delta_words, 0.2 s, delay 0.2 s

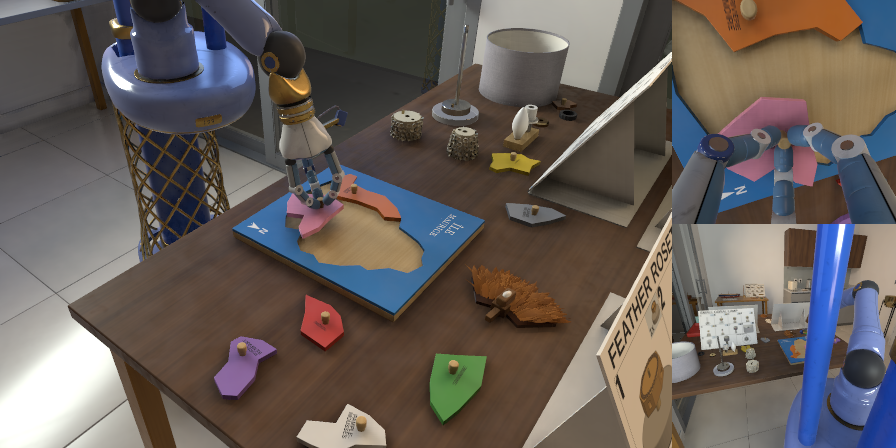R -30 531 817, 22 97 -13, 23 -18 -96, 8, tips 0 -12 146, 11 6 146, -10 5 147. Base. Camera 602, 0 58 81, 100 0 0

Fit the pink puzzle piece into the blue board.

R left 2 down 8 near 1 tipaway 0 close 8t500506497i491496495m512494493 B500500500
